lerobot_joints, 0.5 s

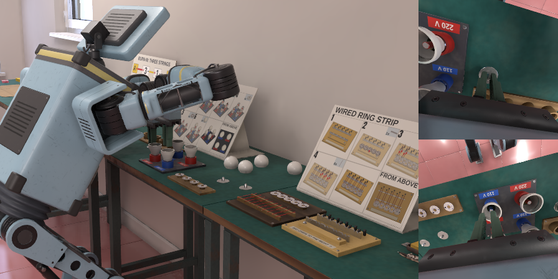R joints 142 32 -99 129 104 -80 99, 363 -96 100, 0 1 -100, 7 100 1, 12. L joints 117 34 -85 120 87 -94 81, 425 110 46, 1 0 -100, 7 100 0, 8. Torso joints 323. Base. Camera -726 -1790 603, 58 78 -24, 80 -60 1
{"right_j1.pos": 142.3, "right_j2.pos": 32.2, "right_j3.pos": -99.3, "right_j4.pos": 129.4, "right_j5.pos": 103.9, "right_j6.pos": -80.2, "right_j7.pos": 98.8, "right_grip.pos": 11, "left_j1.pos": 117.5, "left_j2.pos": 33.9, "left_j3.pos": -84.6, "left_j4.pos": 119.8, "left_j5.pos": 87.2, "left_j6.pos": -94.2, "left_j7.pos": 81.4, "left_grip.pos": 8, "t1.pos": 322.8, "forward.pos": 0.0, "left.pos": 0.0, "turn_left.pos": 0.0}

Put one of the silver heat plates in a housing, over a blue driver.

{"right_j1.pos": 146.2, "right_j2.pos": 42.8, "right_j3.pos": -96.2, "right_j4.pos": 138.1, "right_j5.pos": 109.2, "right_j6.pos": -83.6, "right_j7.pos": 97.0, "right_grip.pos": 26, "left_j1.pos": 123.7, "left_j2.pos": 19.4, "left_j3.pos": -81.6, "left_j4.pos": 104.6, "left_j5.pos": 93.0, "left_j6.pos": -98.2, "left_j7.pos": 81.3, "left_grip.pos": 0, "t1.pos": 324.8, "forward.pos": 0.0, "left.pos": 0.0, "turn_left.pos": 0.0}
